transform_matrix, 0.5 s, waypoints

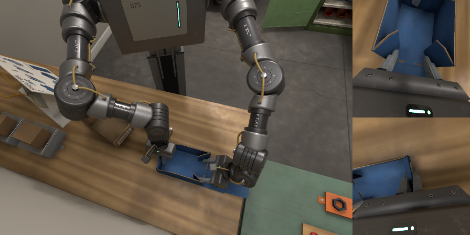R 538 -68 30, 22 -11 -97, -42 -91 0, 9. L 601 100 24, -29 -61 -74, -91 42 0, 66. Base. Camera 789 32 843, -48 -2 -88, 11 99 -8
right matrix: 0.880 -0.418 0.224 0.538 -0.404 -0.908 -0.108 -0.068 0.249 0.004 -0.969 0.030; gripper: 0.009
left matrix: -0.314 -0.905 -0.286 0.601 -0.669 0.425 -0.610 0.100 0.674 -0.001 -0.739 0.024; gripper: 0.066
base: 0.000 0.000 0.000

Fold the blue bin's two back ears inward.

right matrix: 0.880 -0.422 0.218 0.538 -0.410 -0.907 -0.099 -0.067 0.239 -0.002 -0.971 0.024; gripper: 0.006
left matrix: -0.307 -0.905 -0.293 0.601 -0.664 0.425 -0.615 0.099 0.682 0.006 -0.732 0.023; gripper: 0.068
